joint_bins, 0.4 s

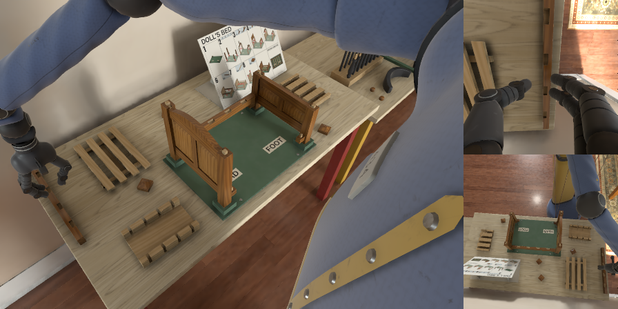R joints 82 12 -125 55 -52 13 76, 942 -122 852, 2 4 -100, 43 90 4, 34, tips 0 -29 177, 15 28 178, -15 27 178. Torso joints 944. Base. Camera 206 165 1694, 26 -59 -77, -91 -42 2

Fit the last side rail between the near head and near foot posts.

122 121 132 116 126 129 113 57 128 128 128 128 128 128 128 128 128 128 128 128 128
